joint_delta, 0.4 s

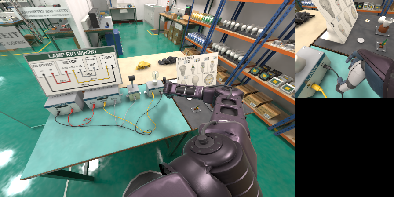R joints 40 74 -61 96 36 -67 161, 487 -467 902, 65 8 -76, -28 -90 -34, 32, tips 13 10 95, 12 73 99, 5 37 62, -8 34 55, -19 34 49. Torso joints 718. Base. Camera 116 -49 1438, 56 -39 -74, -57 -82 0

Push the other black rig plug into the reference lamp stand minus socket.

R490603515717514474495527t501481508i501516505m500500499r500501500l500500499 B500500500
